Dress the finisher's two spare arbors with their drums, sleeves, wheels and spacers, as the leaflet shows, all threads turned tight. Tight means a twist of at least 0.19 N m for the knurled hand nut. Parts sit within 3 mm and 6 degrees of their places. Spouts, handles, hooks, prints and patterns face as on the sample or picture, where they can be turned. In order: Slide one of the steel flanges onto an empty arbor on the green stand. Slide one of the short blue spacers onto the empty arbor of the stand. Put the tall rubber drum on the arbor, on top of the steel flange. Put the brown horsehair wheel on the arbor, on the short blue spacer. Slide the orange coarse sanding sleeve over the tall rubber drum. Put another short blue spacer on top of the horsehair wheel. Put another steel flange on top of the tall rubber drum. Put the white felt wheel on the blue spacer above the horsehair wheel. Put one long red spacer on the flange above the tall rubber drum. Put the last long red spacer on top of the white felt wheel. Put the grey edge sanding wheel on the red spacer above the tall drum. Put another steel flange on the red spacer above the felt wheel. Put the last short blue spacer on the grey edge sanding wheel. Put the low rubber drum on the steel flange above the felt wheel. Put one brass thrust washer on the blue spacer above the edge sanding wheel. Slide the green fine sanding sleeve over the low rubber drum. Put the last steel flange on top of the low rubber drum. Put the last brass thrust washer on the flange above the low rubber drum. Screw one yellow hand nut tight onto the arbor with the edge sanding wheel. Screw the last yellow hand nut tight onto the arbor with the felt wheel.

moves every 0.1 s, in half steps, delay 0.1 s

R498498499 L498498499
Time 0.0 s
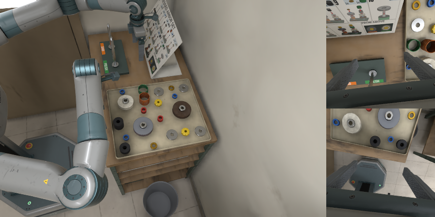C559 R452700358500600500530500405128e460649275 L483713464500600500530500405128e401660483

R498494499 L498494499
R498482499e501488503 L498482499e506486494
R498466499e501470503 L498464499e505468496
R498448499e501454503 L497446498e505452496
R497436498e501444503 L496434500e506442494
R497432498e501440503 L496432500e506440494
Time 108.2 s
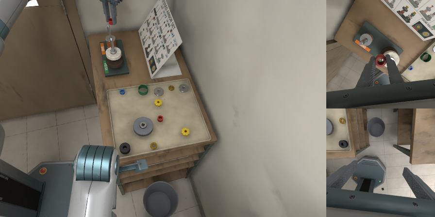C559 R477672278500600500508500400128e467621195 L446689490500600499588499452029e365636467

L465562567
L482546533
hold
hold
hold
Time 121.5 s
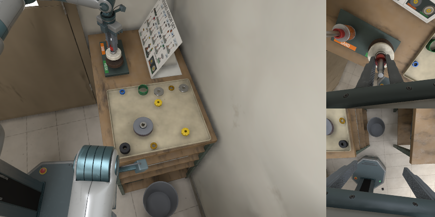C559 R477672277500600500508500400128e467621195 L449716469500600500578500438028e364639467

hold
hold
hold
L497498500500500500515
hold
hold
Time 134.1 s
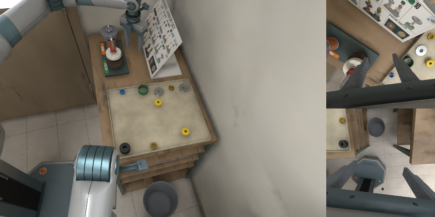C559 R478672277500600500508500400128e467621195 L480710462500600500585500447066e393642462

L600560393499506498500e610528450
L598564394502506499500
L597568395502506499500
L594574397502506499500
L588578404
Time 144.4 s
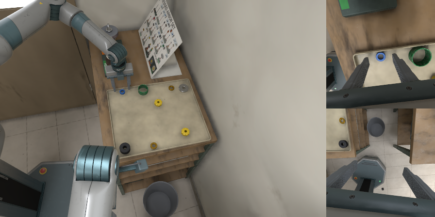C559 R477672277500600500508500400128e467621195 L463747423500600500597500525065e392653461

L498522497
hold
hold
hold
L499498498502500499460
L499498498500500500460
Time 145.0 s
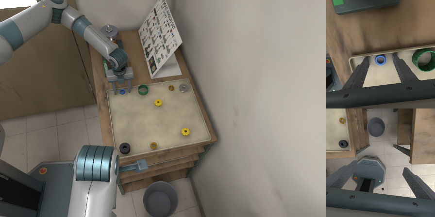C559 R477672277500600500508500400128e467621195 L463753423500600500597500525065e393655461

L499498498500500500460
L499498498500500500486
hold
hold
L496498498500500500492
hold
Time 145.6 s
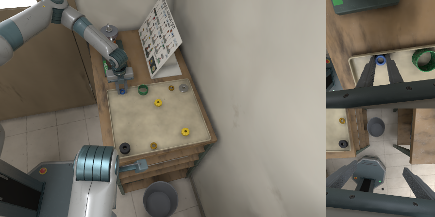C559 R477672277500600500508500400128e467621195 L463753423500600500597500525028e393655461

L496494498
L499472498
L499444498e498476504
L500404500
L497374502500504500500
L493356515500512500500
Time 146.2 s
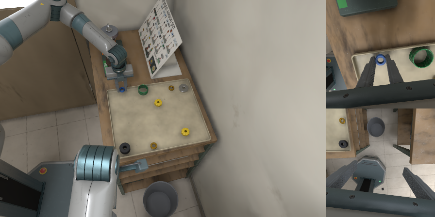C559 R478672278500600500508500400128e467621195 L463746423500600500597500525028e392652462

L488350528501520502500
L482354550501526502500
L477362566501530502500
L471374586500530500500
L467384601500532500500
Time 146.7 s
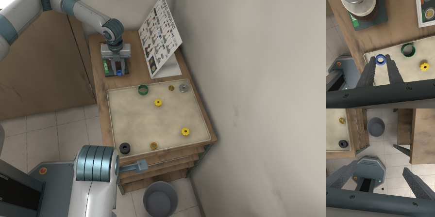C559 R477672277500600500508500400128e467621195 L461716431500600500599499511028e383642465

L463398613500532500500
L460412623501532502500
L459426631501532502500
L455438636501532502500
L456450641502532499500
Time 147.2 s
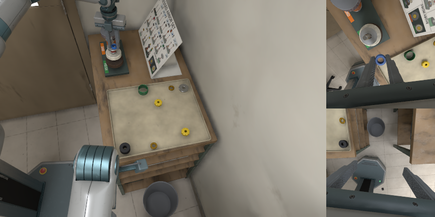C559 R477672278500600500508500400128e467621195 L454696455500600500599500488028e370637467

L454464645503532500500
L454478647503532500500
L454496647503530500500
L455520642503530500500
L458544629503526500500
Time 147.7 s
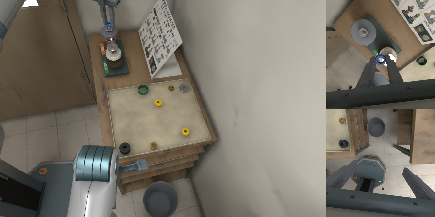C559 R477672277500600500508500400128e467621195 L445689485500600499594499465028e363635467

L467560598504520499500
L477566561
L488548528
hold
hold
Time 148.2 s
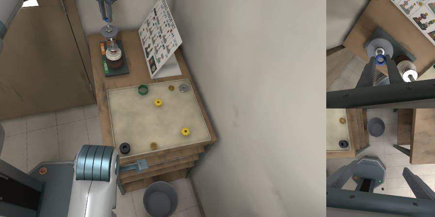C559 R477672278500600500508500400128e467621194 L439700504500600500589500454028e362636467

hold
L499498498
hold
L499506498
L499518496498502501500
L499530496
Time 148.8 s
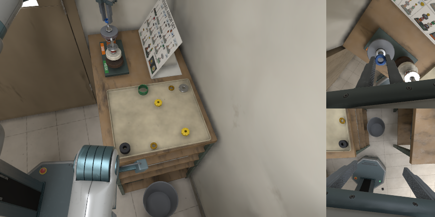C559 R477672278500600500508500400128e467621195 L439701505500600500589500454028e361636467

L498536497
L497538500
L497538500
L498534497
L498530497
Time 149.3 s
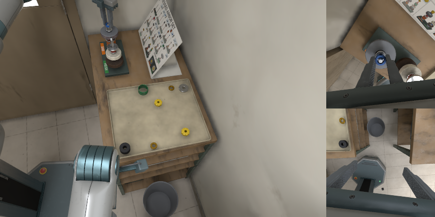C559 R477672278500600500508500400128e467621195 L439709505500600500588500453028e362637467

L498522497
hold
hold
hold
hold
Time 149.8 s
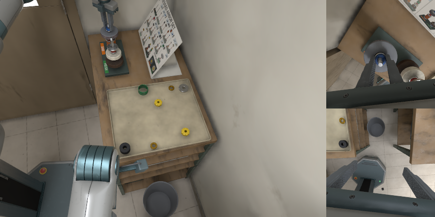C559 R477672277500600500508500400128e467621195 L439714505500600500588500453028e363638467

L499498498500500500531
hold
L499496498
hold
L494484492
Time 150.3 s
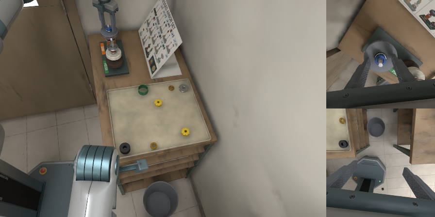C559 R478672278500600500508500400128e467621195 L439714505500600500588500453059e363638467

L490464483
L482434469
L476400453
L477388428
L486398396
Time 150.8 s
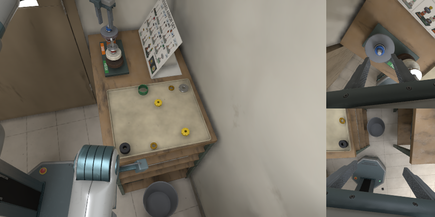C559 R477672278500600500508500400128e467621195 L436703500500600500588500453059e358636467

L501428366
L516460348498498501500
L526486338
L531504334
L532516333
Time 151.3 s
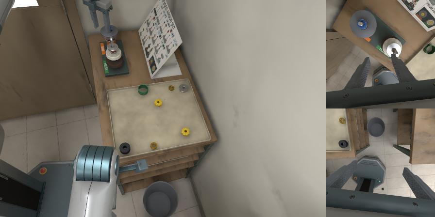C559 R477672277500600500508500400128e467621195 L438691472500600501589500454059e353634467

L535524334
L536530335497498500500
L539534336
Re501504502 L540538337e600524494
L541540339
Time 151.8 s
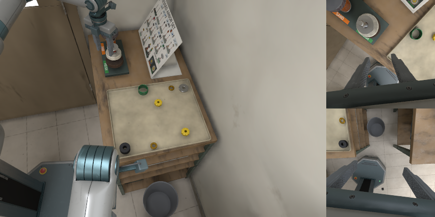C559 R477672277500600500508500400128e467621195 L446697438500600501589500455059e365637467

L541540342
L539542343
L539546343
L540548345500498500500
L540552345e645546441
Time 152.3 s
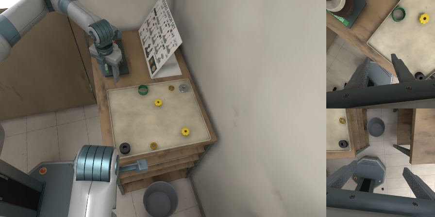C559 R477672277500600500508500400128e467621195 L455706406500600500589500455059e390643463

L542552346e641544435
L542554346
L541556349499500498500
L540558350499498498500
L541562352
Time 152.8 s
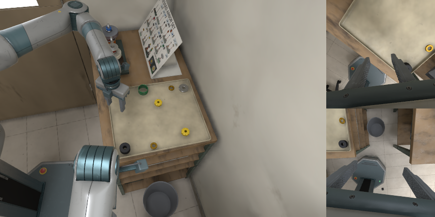C559 R478672277500600500508500400128e467621195 L465718374499600501590501456059e419653449

L540566355
L540570357e594558385
L536570375e575552396
L526568402
L516554437
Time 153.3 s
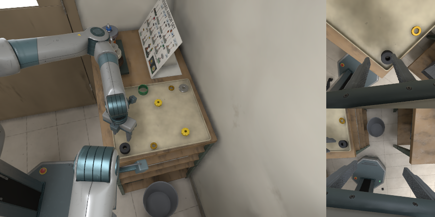C559 R478672277500600500508500400128e467621195 L473733345499600501590501456059e441665426

L507532468
hold
hold
hold
hold
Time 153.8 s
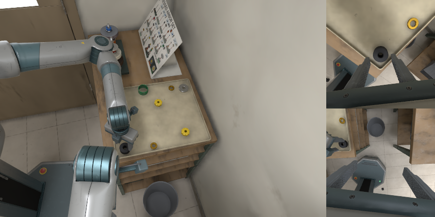C559 R477672277500600500508500400128e467621195 L475738339500600500590500456059e445670419

hold
hold
L500498503
hold
L500498503
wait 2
L497520500
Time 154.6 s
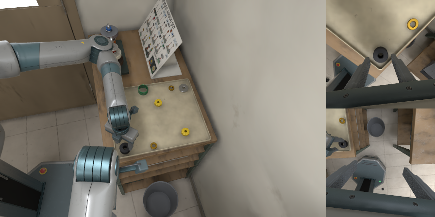C559 R477672277500600500508500400128e467621195 L475738340500600500590500456059e445670419

L497542500
L497560500
L498562501
L498552501
L497538500
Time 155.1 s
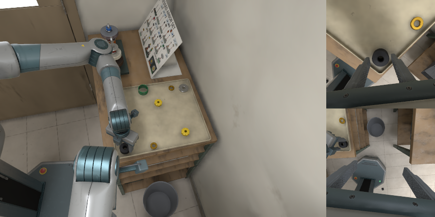C559 R478672277500600500508500400128e467621195 L475747340500600500590500456059e443675418

L497520500
hold
hold
hold
L497500500500500500482
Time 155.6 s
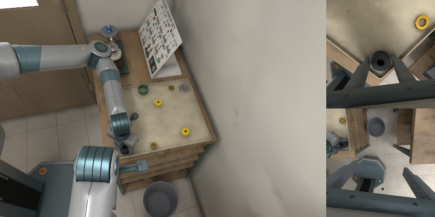C559 R477672277500600500508500400128e467621195 L475752340500600500590500456059e442678418

hold
hold
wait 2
L500498500
L500494500499500498495
L500474500
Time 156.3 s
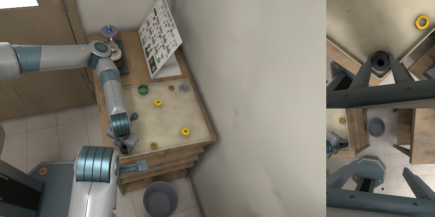C559 R477672277500600500508500400128e467621195 L475752340500600500590500456046e442678418

L498446504e507468510
L493410527e501446532
L487386554500502500500e489430553
L479382587500504500500e466424579
L475388612501508502500
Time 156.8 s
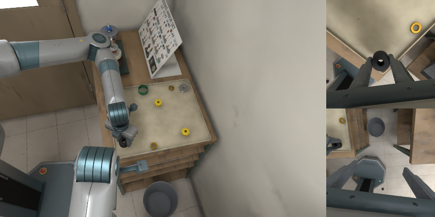C559 R478672277500600500508500400128e467621195 L474737345501600500590499456045e442670423

L471400630501508502500
L469410638501508502500
L469418644501508502500
L466424648501508502500
L466430651501508502500
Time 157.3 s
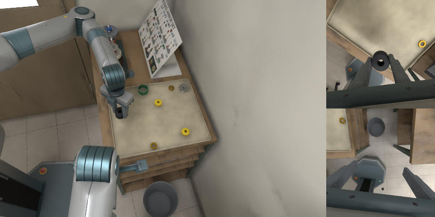C559 R477672277500600500508500400128e467621195 L469718373501600499587499451045e426656443

L466434651500508500500
L467438652500508500500
L466440653500508500500e381450554
L467444655503508500500
L467446655503508500500
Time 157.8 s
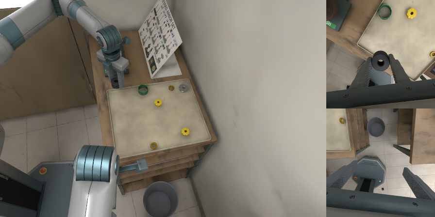C559 R477672278500600500508500400128e467621195 L462705405500600499584499445045e400645460

L465450656503508500500
L465452656
L465456656500508500500
L464458657502508499500
L465462656502508499500
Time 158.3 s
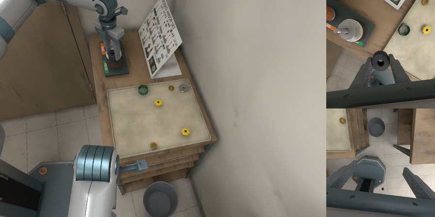C559 R477672278500600500508500400128e467622195 L455695438500600499581499441045e377639466

L466470653503506500500
L470482633
L476494604
L486500562
hold
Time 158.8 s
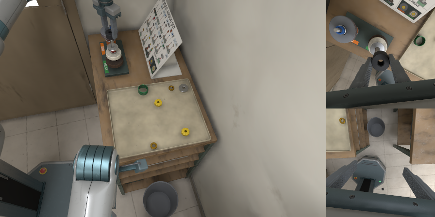C559 R477672278500600500508500400128e467622195 L449691467500600499579499438045e365636467

L497498507
hold
hold
hold
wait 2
L498496494
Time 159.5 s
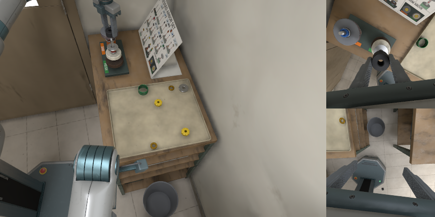C559 R477672278500600500508500400128e467622195 L449691469500600500579500438045e364636467

hold
hold
hold
hold
L498512497
L498528497502502499500
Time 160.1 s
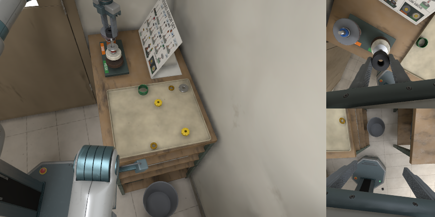C559 R477672278500600500508500400128e467622195 L449691469500600500579500438045e364636467

L498538497
L496540498
L496538498
L499540498
L499548498
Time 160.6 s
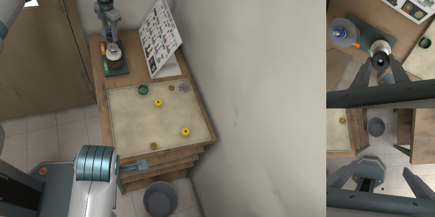C559 R477672278500600500508500400128e467622195 L449699469500600500578500438045e363637467

L499556498
L498552497
L499540498
hold
hold
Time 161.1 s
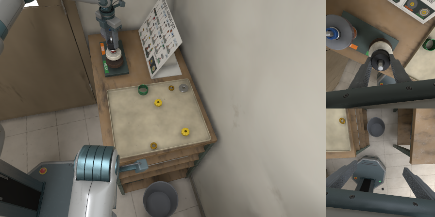C559 R478672278500600500508500400128e467622195 L449710469500600500578500438048e363638467

L498500497
hold
hold
L498498497500500500510
L499498498500500500509
hold
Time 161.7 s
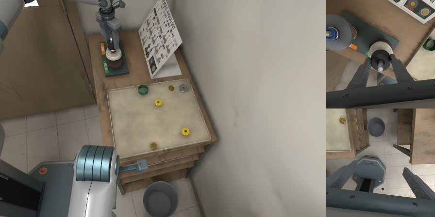C559 R477672277500600500508500400128e467622195 L449710468500600500578500438058e363638467

hold
L496494495
L485478483
L474460467
L460434442
L456418418500498500500
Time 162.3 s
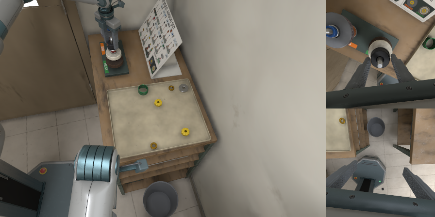C559 R478672278500600500508500400128e467622195 L447708467500600500578500438057e362637467

L473426388498494501500
L501448366498490501500
L532478353498486501500e580514501
L552498351498482501500e606518497
L563514353498480501500e626520490
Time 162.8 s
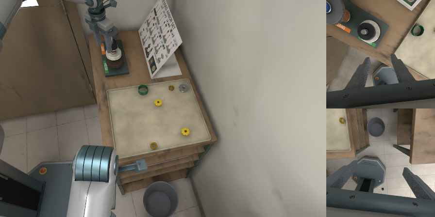C559 R477672277500600500508500400128e467622195 L445696444501600501581500441057e363636467

L570524355498480501500
L574530360500480500500
L578534362499480498500
L579538364499480498500
L581542367499480498500e642534444
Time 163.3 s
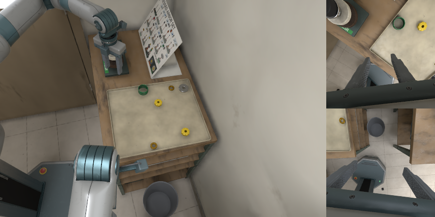C559 R478672278500600500508500400128e467621195 L460701415500600501589501454057e390642463

L582544368499480498500
L584546370499480498500
L585550372499480498500
L584552375499480498500
L584554375499480498500
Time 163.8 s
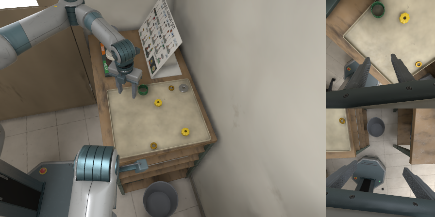C559 R478672277500600500508500400128e467621195 L478711388500600500595500468057e419650449

L584556377499480498500e608538397
L585562379499480498500
L585564382499480498500
L585570386500482497500
L578572394500484497500
